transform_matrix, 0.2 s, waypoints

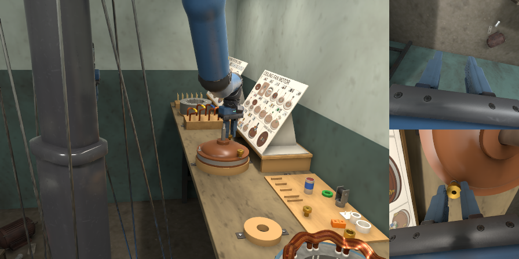R 602 -90 88, 0 0 -100, -83 56 1, 24. L 348 458 217, 19 18 -97, -67 74 1, 40. Base. Camera -520 -591 515, 81 49 -32, 52 -85 2
right matrix: -0.555 -0.832 -0.003 0.602 -0.832 0.555 0.005 -0.090 -0.003 0.005 -1.000 0.088; gripper: 0.024
left matrix: -0.715 -0.674 0.185 0.348 -0.651 0.738 0.177 0.458 -0.256 0.006 -0.967 0.217; gripper: 0.040
base: 0.000 0.000 0.000

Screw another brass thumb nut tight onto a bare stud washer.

right matrix: -0.892 -0.453 -0.002 0.601 -0.453 0.892 0.006 -0.090 -0.001 0.006 -1.000 0.089; gripper: 0.014
left matrix: -0.715 -0.674 0.185 0.348 -0.651 0.738 0.177 0.458 -0.256 0.006 -0.967 0.218
